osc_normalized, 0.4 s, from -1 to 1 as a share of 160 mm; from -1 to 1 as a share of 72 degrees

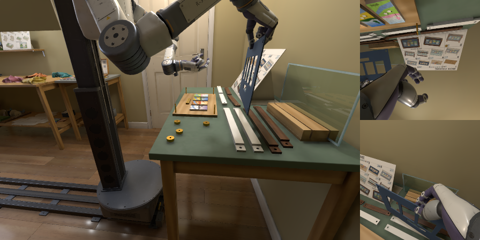R 588 -306 1084, 8 47 -88, 99 -16 0, 0, tips 16 40 125, 22 53 125, 6 50 123, -10 43 56, -22 42 51. L 508 131 1026, 78 25 58, -61 54 58, 35, tips 15 -22 125, 24 -71 125, 6 -72 125, -10 -40 66, -21 -39 59. Base. Camera 299 -889 1078, 5 92 -40, 100 -6 -3

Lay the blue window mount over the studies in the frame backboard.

[0.000, 0.000, 0.000, 0.000, 0.000, 0.000, 1.00, -0.008, 0.000, 0.000, 0.000, 0.000, 0.000, 0.001, 0.001, 0.007, 0.000, 0.000, 0.000, 0.000, 0.000, 0.000, -0.190, -0.157, -0.165, 0.423, -0.202, -0.010, 0.28, 0.000, 0.000, 0.000, 0.000, 0.000, 0.000, 0.000, 0.000, 0.000, 0.000, 0.000, 0.000, 0.000, 0.000, 0.000, 0.000, 0.000, 0.000]
